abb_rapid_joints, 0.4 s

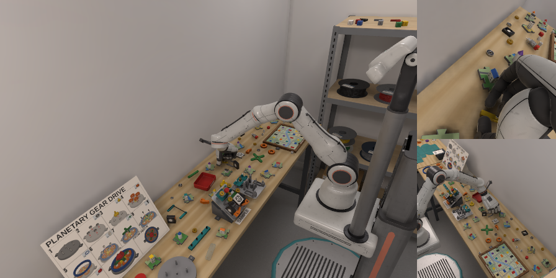R joints -10 38 93 -65 61 111, 718 -16 0, 17 4 -99, 14 -99 -1, 7, tips 24 46 155, 25 87 157, 9 62 105, -14 57 94, -31 56 85. Torso joints 504. Base. Camera -60 1024 1004, 54 -65 -54, -80 -60 -8
MoveAbsJ [-10.1,38.2,93.2,-65.3,60.9,111.3], vmax, fine, tool0;
g_MoveTo 7.2;
Set_thumb [24.0,45.9,154.9];
Set_index [24.9,87.1,156.8];
Set_middle [9.0,61.7,105.0];
Set_ring [-13.8,57.4,93.8];
Set_little [-30.5,55.6,84.8];
Set_torso [504.5];
Set_base [0.0,0.0,0.0];

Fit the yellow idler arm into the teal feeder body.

MoveAbsJ [-10.1,38.2,93.2,-65.2,61.0,111.1], vmax, fine, tool0;
g_MoveTo 0.0;
Set_thumb [25.0,50.9,154.9];
Set_index [25.9,81.9,156.8];
Set_middle [9.0,61.7,105.1];
Set_little [-30.3,55.6,84.9];
Set_base [-0.1,0.0,0.0];
